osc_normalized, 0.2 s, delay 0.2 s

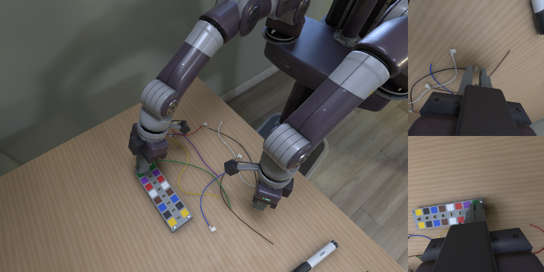R 720 -189 846, 43 -8 -90, -18 -98 0, 4. L 584 98 841, 10 4 -99, 92 38 11, 19. Camera 811 126 1423, -40 -37 -84, -67 74 -1

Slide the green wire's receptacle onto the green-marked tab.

[-0.005, -0.005, -0.035, 0.001, 0.017, 0.000, 1.00, 0.000, 0.000, 0.000, 0.000, 0.000, 0.000, 0.60]
